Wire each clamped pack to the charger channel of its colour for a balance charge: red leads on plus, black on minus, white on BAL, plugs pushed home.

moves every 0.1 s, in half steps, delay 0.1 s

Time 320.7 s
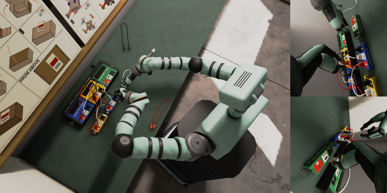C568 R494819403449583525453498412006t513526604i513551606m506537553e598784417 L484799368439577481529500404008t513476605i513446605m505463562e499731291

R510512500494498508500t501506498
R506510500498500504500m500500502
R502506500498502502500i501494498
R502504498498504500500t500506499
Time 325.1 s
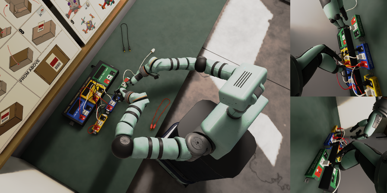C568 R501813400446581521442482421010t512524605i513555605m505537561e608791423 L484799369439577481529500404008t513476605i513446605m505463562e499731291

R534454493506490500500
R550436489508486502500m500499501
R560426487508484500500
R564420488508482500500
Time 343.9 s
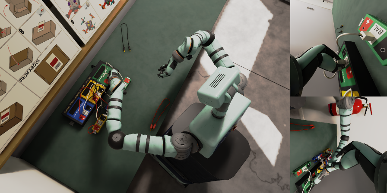C568 R540762392437576515477500403009t512524605i513555605m505536562e611768452 L471819412449583522483515403004t511470604i512445606m505462553e491779307

L502516500504492498500
L500518500504492498500
L500516498502494498500t506489497
L500516496502494498500
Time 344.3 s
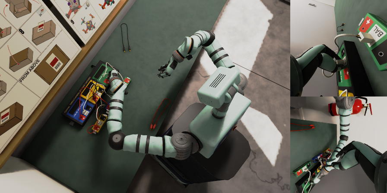C568 R540762392437576515477500403009t512524605i513555605m505536562e611768452 L471821412449583522488519403003t509469604i512445606m505462553e491782306

L498516498
hold
L498514498t505491497
hold
Lt505493498i502511497
L500506498t502498500i501504499
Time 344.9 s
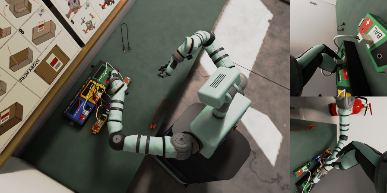C568 R540762392437576515477500403009t512524605i513555605m505536562e611768452 L472821412449583523490520403002t507468603i512444606m505462553e491783306

L502498498500500500500t501501500i500499500
Lt501502500i500499500
L502496498t501502500i500499500
L506488496t501503501i500498500
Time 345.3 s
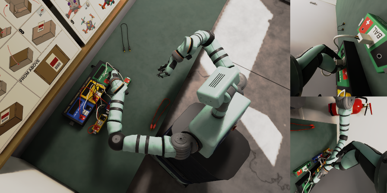C568 R540762392437576515477500403009t512524605i513555605m505536562e611768452 L472821412449583523490520403005t507470603i512441606m505462553e491783306

L512478494
L518468492
L520460492t502504501i500502500m500501503
L520452490t503504501i500504500m500501506e498470498
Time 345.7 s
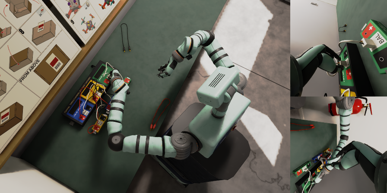C568 R540762392437576515477500403009t512524605i513555605m505536562e611768452 L475815410449583523490520403009t508473604i512440606m505463553e490780304

L520450490t504504500m500501506
L514466494t503502500m500502504
L506486498m500501503
Lm500500502
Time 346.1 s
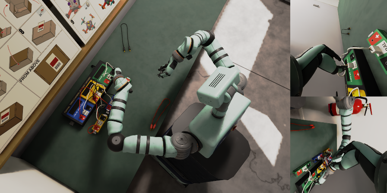C568 R540762392437576515477500403009t512524605i513555605m505536562e611768452 L477808409449583523490520403009t512476604i512444606m505465559e490775303

hold
Lm500499501
Lm500499501
L508492486498498496500m500499501
L517480464496494490500m500499501
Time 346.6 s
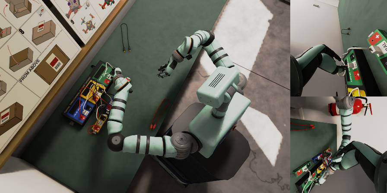C568 R540762392437576515477500403009t512524605i513555605m505536562e611768452 L477808409449583522490520403010t512476604i512444606m506464561e490775302

L525468441496490486500
L532460423494486482500
L536454415492484480500
L540454413493486478500
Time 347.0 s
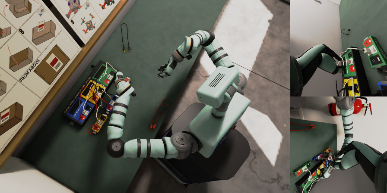C568 R540762392437576515477500403009t512524605i513555605m505536562e611768452 L482803397456588517499518402010t512476604i512444606m506463562e491769294

L540454411493486476500
L538454411491484476500
L538454411491484476500
L538454409491484478500
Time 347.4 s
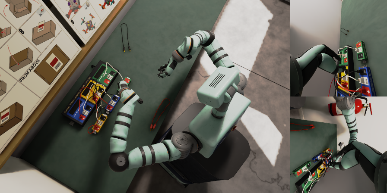C568 R540762392437576515477500403009t512524605i513555605m505536562e611768452 L491793377471595508513512402010t512476604i512444606m506463562e495759278

L536456415492486480500
L534462427492488480500
L527468441494490484500
L519476454494492488500
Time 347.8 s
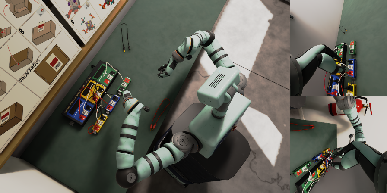C568 R540762392437576515477500403009t512524605i513555605m505536562e611768452 L500784357487599500526503403010t512476604i512444606m506463562e506750260

L515482472496496490500
L508490488498498496500
hold
hold
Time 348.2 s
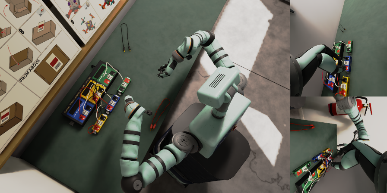C568 R540762392437576515477500403009t512524605i513555605m505536562e611768452 L502782352492600498529500404010t512476604i512444606m506463562e509749257

hold
R500502500498504498500
R494514498492512494500
R488530496482522490500
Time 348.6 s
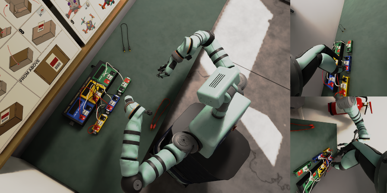C568 R539764392440578515473498404009t512524605i513555605m505536562e610768452 L502782352492600498529500404010t512476604i512444606m506463562e509749257

R480548492472534483500
R474562489462544479500
R470576483455550477500
R471586475447554477500e494546494
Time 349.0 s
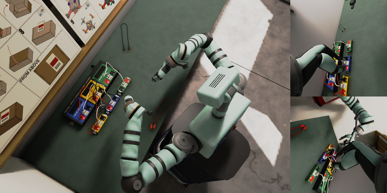C568 R533778389457590508442480421009t512524605i513555605m505536562e609775451 L502782352492600498529500404010t512476604i512444606m506463562e509749257

R475592467441558475500e498548494
R481596460437556474500e498552494
R489598450433552476500e500556492
R497592446431546476500e502556492
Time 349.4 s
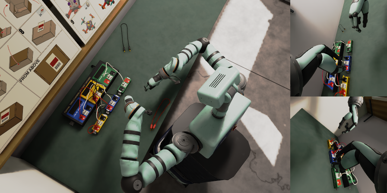C568 R529800379474594478412467467009t512524605i513555605m505536562e609786450 L502782352492600498529500404010t512476604i512444606m506463562e509749257

R507584440431540476500e504554490
R518576436431532476500e506552488
R528564435435526476500e508546488
R533554439441520477500e506540490
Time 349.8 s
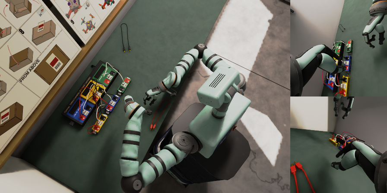C568 R532818364479576438403479506009t512524605i513555605m505536562e610797447 L502782352492600498529500404010t512476604i512444606m506463562e509749257

R535542447448514479500e506534492
R533530457458508481500e506526492
R525520469468504485500e506516494
R518512480480502490500e502510498
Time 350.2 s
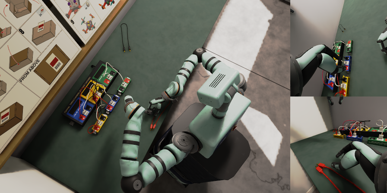C568 R538824354483557419402496517009t512524605i513555605m505536562e611803446 L502782352492600498529500404010t512476604i512444606m506463562e509749257

R510504492e500504500
R504498498498500500500
hold
R502496500500500500500
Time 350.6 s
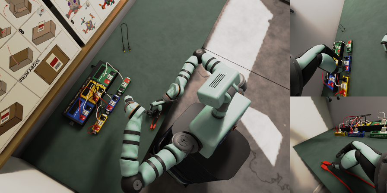C568 R539826352484552416402500518009t512524605i513555605m505536562e611805445 L502782352492600498529500404010t512476604i512444606m506463562e509749257

Rt501498500i500501500
R498502492502500500500i500502500
R489512478504502500500t500498500
R485518474504502500500
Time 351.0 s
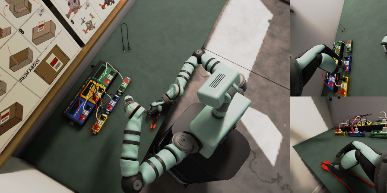C568 R538827350484553417402500519012t513522605i513557605m505536562e609806443 L502782352492600498529500404010t512476604i512444606m506463562e509749257

R489520478t500499500
R494518486502500500500
R500516494
R506510496
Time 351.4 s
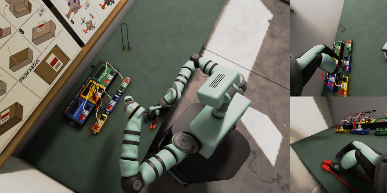C568 R536832346484554418402500519013t513521605i513557605m505536562e607810439 L502782352492600498529500404010t512476604i512444606m506463562e509749258

R512502496
R514498498
R514498498e504498504
R516498496
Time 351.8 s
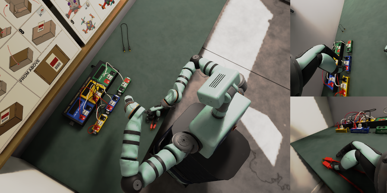C568 R538833346484554418402500519013t513521605i513557605m505536562e608811439 L502782352492600498529500404010t512476604i512444606m506463562e509749258

R516496496
R512494498
R506490500
R500484496
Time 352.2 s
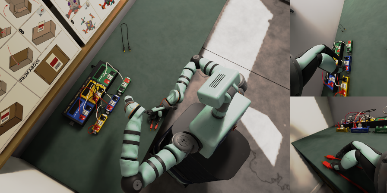C568 R540832345484554418402500519013t513521605i513557605m505536562e609812440 L502782352492600498529500404010t512476604i512444606m506463562e509749258

R494482492
R486486486
R477492477
R480500482
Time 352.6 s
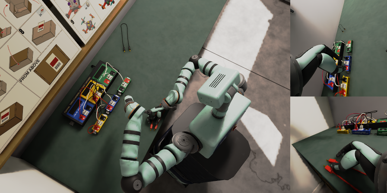C568 R536829342484554418402500519013t513521605i513557605m505536562e605811437 L502782352492600498529500404010t512476604i512444606m506463562e509749257

R494506492
R502508498
R504508502
R504506500
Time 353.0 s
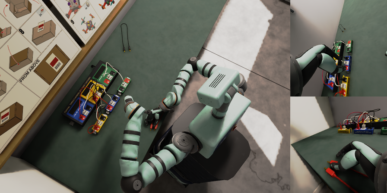C568 R535832341484554417402500519013t513521605i513557605m505536562e604812435 L502782352492600498529500404010t512476604i512444606m506463562e509749258

R506502498
R508500498
R512500500
R510500500
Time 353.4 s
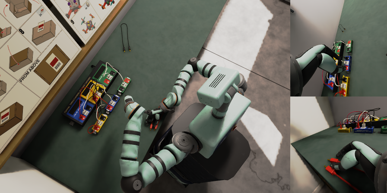C568 R537833341484554418402500519013t513521605i513557605m505536562e605814435 L502782352492600498529500404010t512476604i512444606m506463562e509749258

R506500498
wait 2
Rt498500500i499501500
Rt499505500i500497500
hold
